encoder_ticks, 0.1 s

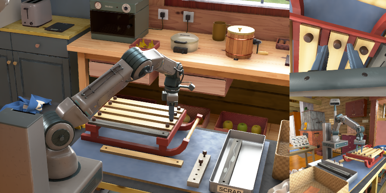R joints 40 56 32 70 -30 62 -116, 648 -248 154, 0 0 -100, -94 -35 0, 36. Torso joints 595. Base. Camera -1158 -787 1117, 85 32 -42, 35 -94 1
2505,2683,2415,2847,1710,2757,729,36,595,0,0,2048

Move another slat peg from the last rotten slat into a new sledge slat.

2495,2626,2419,2921,1725,2740,787,36,595,0,0,2048
